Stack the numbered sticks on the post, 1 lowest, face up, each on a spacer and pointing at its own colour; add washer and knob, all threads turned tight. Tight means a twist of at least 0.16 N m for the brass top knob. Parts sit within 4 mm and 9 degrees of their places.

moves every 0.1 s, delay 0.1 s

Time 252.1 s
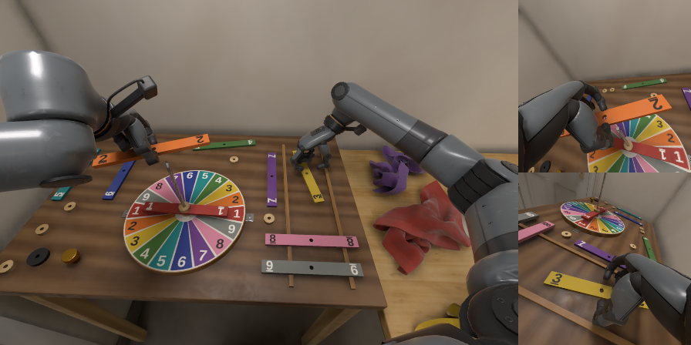C545 R540624375503596472400503501024t518519608i526574609m506543575r487540567e597571310 L450575339525596511551496414012t517474608i526435609m506455563r486457556e386516247

L510504495499499501500
L511506494499499502500
L510506494499500502500
L507506497
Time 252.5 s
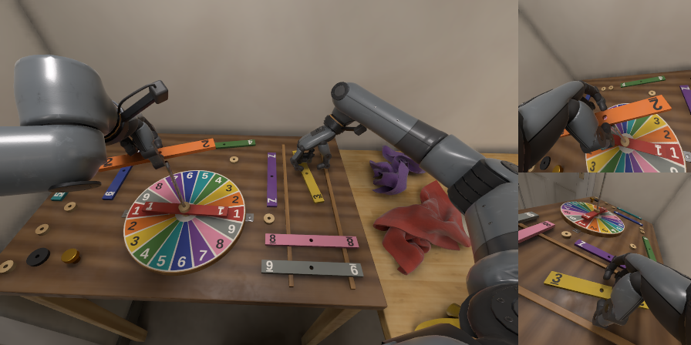C545 R540624375503596472400503501024t518519608i526574609m506543575r487540567e597571310 L454577337523597510552496415012t517474608i526435609m506455563r486457556e388515251

L502506499
L500506500
L499505500
hold
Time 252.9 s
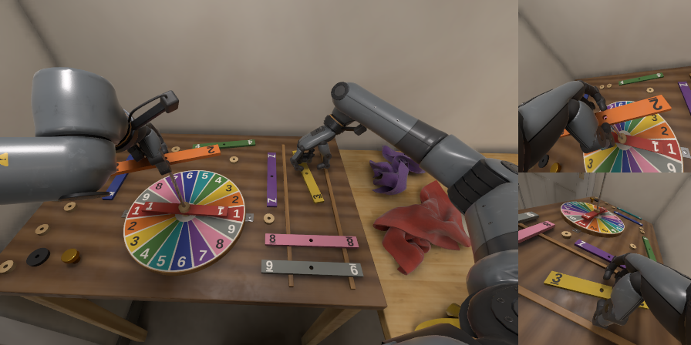C545 R540624375503596472400503501024t518519608i526574609m506543575r487540567e597571310 L455580336523597509552496415012t517474608i526435609m506455563r486457556e388516252

hold
hold
L500508499
L500518499
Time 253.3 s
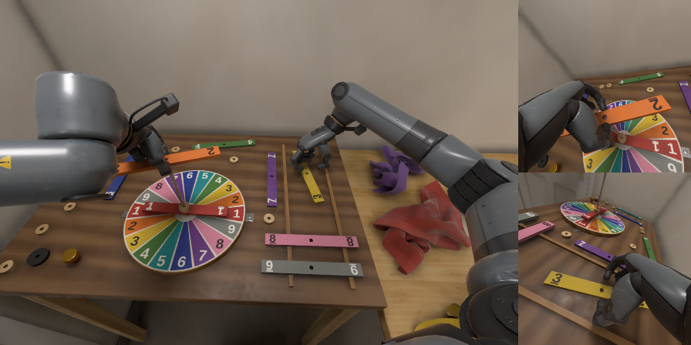C545 R540624375503596472400503501024t518519608i526574609m506543575r487540567e597571310 L455580336523597509552496415012t517474608i526435609m506455563r486457556e388516252

L500530499e500508509
L500539500e500512513
L501545499e500517516
L501547499
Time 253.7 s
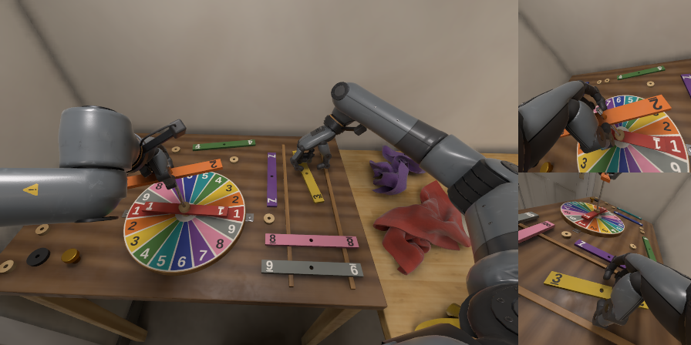C545 R540624375503596472400503501024t518519608i526574609m506543575r487540567e597572310 L455595336523597509552496415012t517474608i526435609m506455563r486457556e388522258

L500546499i499508496
L500543499t500495498i499509496
L500533499t500494498i499510495e502516512
L501522499t501493497i499511494
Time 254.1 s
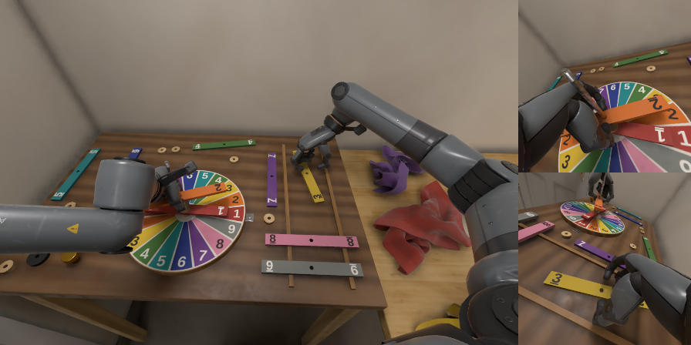C545 R540624375503596472400503501024t518519608i526574609m506543575r487540567e597571310 L455612336523597509552496415012t517474608i526435609m506455563r486457556e388530263

L501511499t502491497i499512494
Lt502490496i499514493
hold
hold
